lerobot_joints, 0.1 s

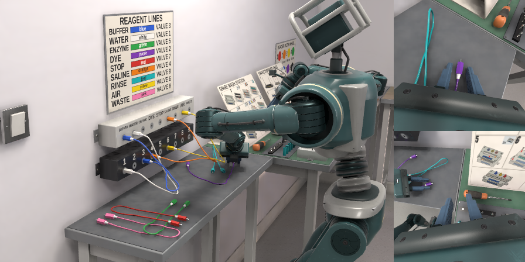R joints 103 108 -94 130 91 -65 3, 368 -396 1039, 54 19 -82, 34 -94 0, 30. L joints 81 2 -112 87 45 -27 47, 439 -197 866, 28 -68 -68, -93 -38 -1, 30. Torso joints 405. Base. Camera -285 1601 1516, 43 -86 -26, -90 -45 1
{"right_j1.pos": 103.4, "right_j2.pos": 108.1, "right_j3.pos": -94.0, "right_j4.pos": 130.2, "right_j5.pos": 90.5, "right_j6.pos": -64.6, "right_j7.pos": 3.1, "right_grip.pos": 27, "left_j1.pos": 80.7, "left_j2.pos": 1.9, "left_j3.pos": -111.6, "left_j4.pos": 87.2, "left_j5.pos": 45.2, "left_j6.pos": -27.2, "left_j7.pos": 46.9, "left_grip.pos": 28, "t1.pos": 404.5, "forward.pos": 0.0, "left.pos": 0.0, "turn_left.pos": 0.0}

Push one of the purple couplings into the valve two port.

{"right_j1.pos": 103.4, "right_j2.pos": 108.1, "right_j3.pos": -94.0, "right_j4.pos": 130.2, "right_j5.pos": 90.5, "right_j6.pos": -64.6, "right_j7.pos": 3.1, "right_grip.pos": 27, "left_j1.pos": 80.7, "left_j2.pos": 1.9, "left_j3.pos": -111.6, "left_j4.pos": 87.2, "left_j5.pos": 45.2, "left_j6.pos": -27.2, "left_j7.pos": 46.9, "left_grip.pos": 0, "t1.pos": 404.5, "forward.pos": 0.0, "left.pos": 0.0, "turn_left.pos": 0.0}
